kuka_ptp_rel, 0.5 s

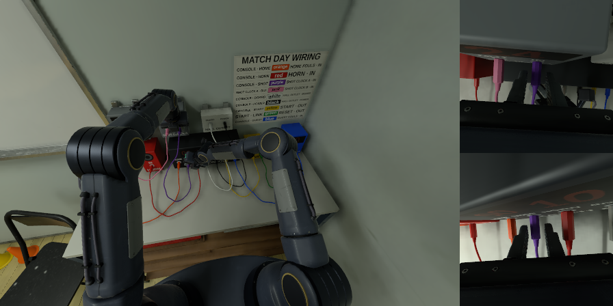R joints -6 69 24 73 -56 19 62, 637 108 56, 42 48 -77, 1 -85 -53, 24. L joints -29 49 -29 59 -2 54 9, 682 121 247, 41 0 -91, 0 -100 0, 27. Torso joints 572. Base. Camera 54 -13 727, 68 -11 -72, -16 -99 0

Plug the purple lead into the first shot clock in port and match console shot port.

R: PTP_REL {A1 -0.42, A2 -3.34, A3 -0.89, A4 3.73, A5 0.22, A6 -0.70, A7 1.65}
R: GRIP(27.4)
L: PTP_REL {A1 -1.41, A2 -2.24, A3 -0.44, A4 1.31, A5 -0.61, A6 1.27, A7 0.37}
SET_base({forward -0.5, left -0.1, turn_left -0.01})
